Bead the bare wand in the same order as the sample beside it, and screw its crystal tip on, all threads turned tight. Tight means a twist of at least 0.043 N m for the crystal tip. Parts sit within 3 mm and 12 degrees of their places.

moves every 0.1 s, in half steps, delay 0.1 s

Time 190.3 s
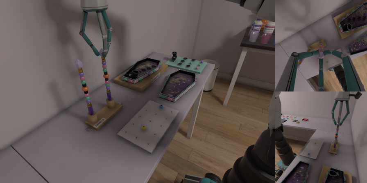C535 R463554392500600500599500489020t500483700i514508700m486508700e545500430

R501498497500654500500i485493494
R501498497500654500500m513491495
R501498497502654499500e506480498
R501496497502654499500
R501496497502656499500
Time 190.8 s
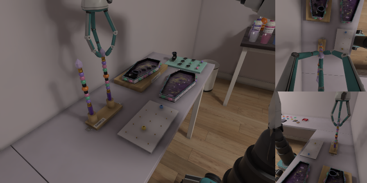C535 R463554392500600500543500410018t500485699i513507699m487508699e546496430

R501496497500656500500e503478498
R501498497500656500500
R501498497500654500500
R501496497500654500500e507474496
R501498497500654500500
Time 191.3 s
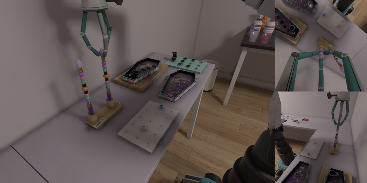C535 R463554392500600500452500412018t500485699i513507699m486508699e547492429

R501496497503656501500
R502498496500656500500e505474494
R501498497500656500500
R501496497500654500500e505468489
R501498497500654500500
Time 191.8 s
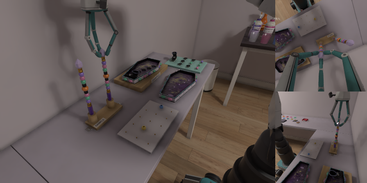C535 R463554392500600500400500508018t500485699i513507699m486508699e548486428

R501496497500654500500
R502498496500656500500i485494495e505466487
R502498499500656500500
R502496496502656499500t500507498i490496497m510494497
R501496497502654499500t500502499i497498499m503498499e504466481
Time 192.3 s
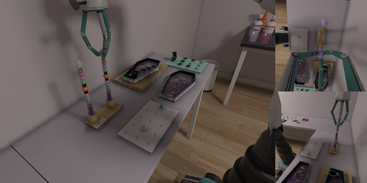C535 R463554392500600500456500590018t500485699i513508699m486507699e549480425

R501498497502644499500t500499500i501500500m499500500
R501498497501604502500t500499500i501500500m499501500
Rt500498500i501501500m499501500
Rt500498500i502501500m498501500
R501498497500508500500t500497500i503502500m497501500
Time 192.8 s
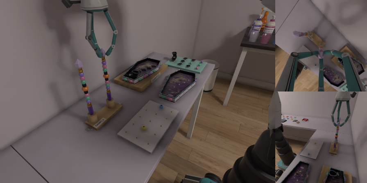C535 R463554392500600500535500594022t500483699i515508700m485509700e550474422

hold
Rm498501500
R502498496500490500500
R502498496500450500500t500499501
R501498497500406500500e496524512
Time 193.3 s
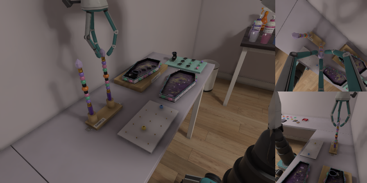C535 R463554392500600500541500591029t500480699i518510700m482510700e550474422

R501498497500372500500t500499500
R501498497500356500500
R501498497500350500500e491538516
R501498497500348500500
R501498497500348500500
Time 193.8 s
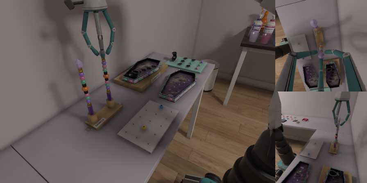C535 R463554392500600500475500597030t500479699i518510700m481510700e549479425

R501498497500348500500e493534512
R501498497500348500500
R501498497500348500500
R502498496500348500500e495534511
R501498497500348500500
